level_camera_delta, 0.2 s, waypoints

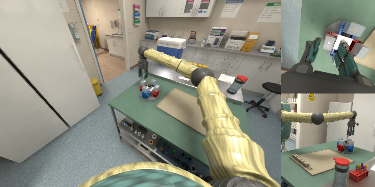R 24 456 818, 1 100 0, 82 -1 -57, 54. Base. Head -12 40. Camera 650, 0 64 77, 100 0 0

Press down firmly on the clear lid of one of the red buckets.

R500514500500500500500 B500500500 E500500
